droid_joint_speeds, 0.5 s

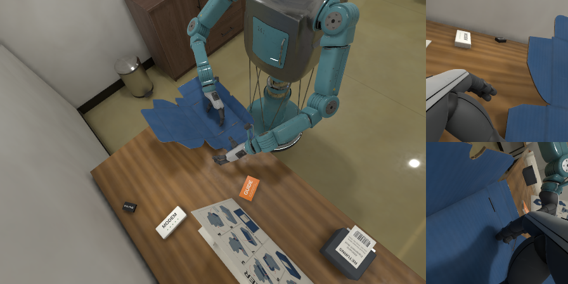R joints 50 29 -70 95 50 -41 -35, 487 -21 15, 41 4 -91, 4 100 6, 96, tips 13 -11 121, 20 99 126, 4 106 125. L joints 30 24 -20 77 65 -45 30, 589 156 51, 5 -82 -57, -98 -15 14, 96, tips 15 12 123, 21 -105 124, 4 -106 126. Torso joints 303. Base. Camera 821 547 960, -21 -43 -88, -74 66 -14

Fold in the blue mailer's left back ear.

[0.00, 0.00, 0.00, 0.00, 0.00, 0.00, 0.00, 0.13, 0.003, -0.001, 0.000, 0.000, -0.006, 0.001, 0.000, 0.000, 0.000, -0.18, -0.04, -0.03, 0.29, -0.64, 0.04, 0.50, 0.00, 0.000, 0.000, 0.000, 0.000, 0.000, 0.000, 0.000, 0.000, 0.000, 0.000, 0.000, 0.000, 0.000]
